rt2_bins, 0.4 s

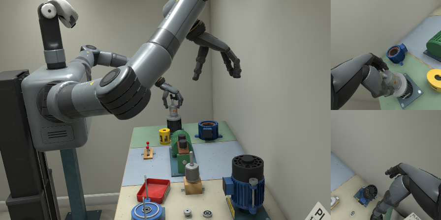R 541 -181 478, 0 0 -100, 100 0 0, 96, tips 17 -13 122, 29 106 123, 6 107 125, -18 107 121. L 524 566 169, 1 -2 -100, -97 23 -1, 48, tips 17 -15 123, 26 -79 125, 6 -79 124, -13 -40 64. Camera 260 -1090 668, 13 95 -30, 99 -15 -7

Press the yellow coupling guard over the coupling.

0 128 128 128 128 128 128 0 128 128 128 128 128 128 128 128 128 128 128 128 127 128 137 128 128 126 110 128 133 128 129 123 128 128 123 128 128 127 130
